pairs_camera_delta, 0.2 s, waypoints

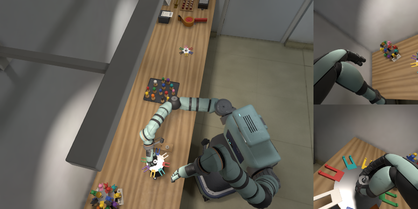R -8 352 1266, 39 57 72, -35 82 -45, 15, tips 12 23 104, 18 50 105, 3 53 105. L 111 278 822, 6 49 87, 95 -29 10, 81, tips 13 10 103, 18 -89 104, 3 -90 105. Base. Camera 1498, -6 -49 -87

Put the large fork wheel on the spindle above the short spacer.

R: position x=+2 y=+18 z=+32 grip=-15 thumb thumb_x=+2 thumb_y=+14 thumb_z=-4 index index_x=+0 index_y=-10 index_z=-3 middle middle_x=+0 middle_y=-5 middle_z=-2 | L: position x=-1 y=+0 z=+0 rotation rx=+0.0 ry=+0.1 rz=+0.0 | base forward=+0 left=+0 turn_left=+0.0
